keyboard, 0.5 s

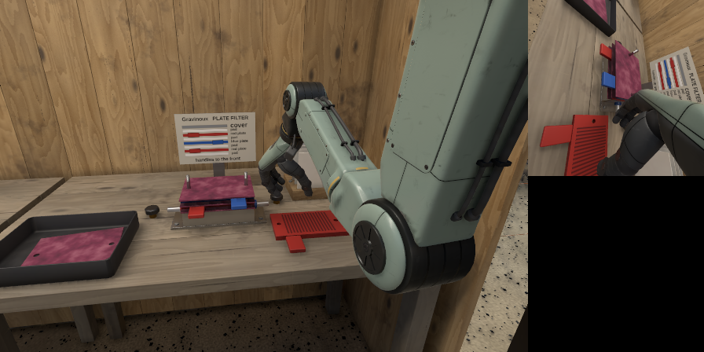R 65 316 688, 40 89 20, -80 23 56, 74, tips 20 3 149, 27 94 150, 6 98 150, -16 99 145. Base. Camera 1261, 0 37 93, 100 0 0

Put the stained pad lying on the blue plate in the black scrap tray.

> a43 r15 s17 i2 q31 l17 x38 thumb 0 17 0 index 1 -12 0 middle 0 -17 0 ring 0 -17 0
